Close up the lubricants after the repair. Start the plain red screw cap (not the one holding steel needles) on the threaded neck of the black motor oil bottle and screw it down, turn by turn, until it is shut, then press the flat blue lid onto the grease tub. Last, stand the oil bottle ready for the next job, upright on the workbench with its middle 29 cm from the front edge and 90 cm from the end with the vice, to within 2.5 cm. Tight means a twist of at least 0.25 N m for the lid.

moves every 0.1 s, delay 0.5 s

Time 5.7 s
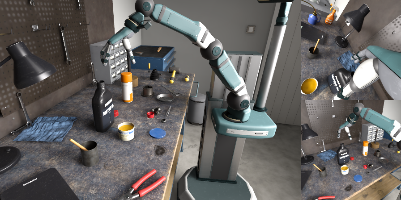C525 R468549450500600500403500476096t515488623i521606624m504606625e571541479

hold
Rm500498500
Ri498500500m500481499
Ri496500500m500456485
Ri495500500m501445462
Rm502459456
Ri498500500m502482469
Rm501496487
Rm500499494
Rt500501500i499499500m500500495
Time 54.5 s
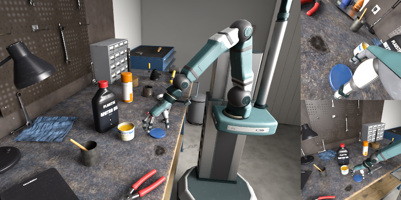C525 R509627446498600500406498466085t515499626i521596627m504602626e602522484

Ri500503499m500503500
Rt500495499
Rt500499500m499503501
Rt500509502i500492501m499494501
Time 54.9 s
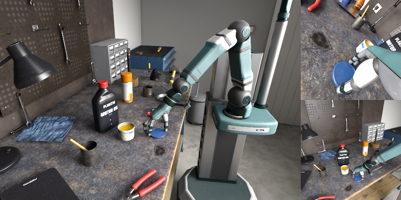C525 R509631447499600500406499466076t515504626i521592627m504598626e599523483

Rt500512502i500486501m499488501
Rt500514501
Rt500516501i500497499m500489500
Rt500514501i500497500m500495500
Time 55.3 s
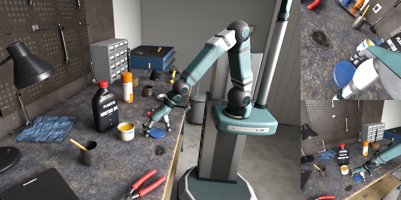C525 R509632447497600499406497466096t515486622i521601625m505599625e599523483

Rt500508501i500498500m500496500
Rt500505501
Rt500507501m500499500
Rt500508501
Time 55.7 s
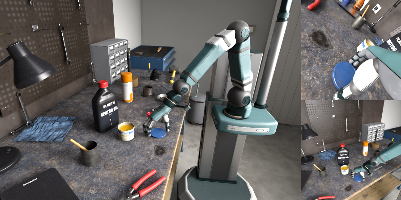C525 R509632447497600499406497466081t515494624i521589626m504592625e599523483

R501504500
R501503500i500498500
R500501500
R500498500
R499491500
R498484499
R495475499
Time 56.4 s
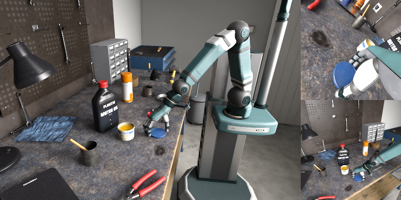C525 R509632447499600500406499466075t515498624i521588626m504589625e599523483

R490469498
R482467497500501500500
R472468495
R462473494500502500500
R455480493500502500500t501505500i500496500m500498500
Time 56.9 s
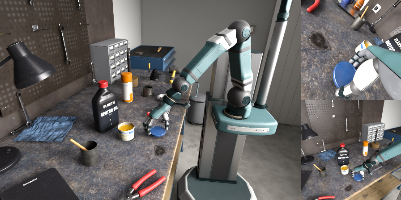C525 R509628446498600500406498466074t515500624i521589625m504589625e601522484

R452486492
R454491493500502501500
R462495495
R472497496
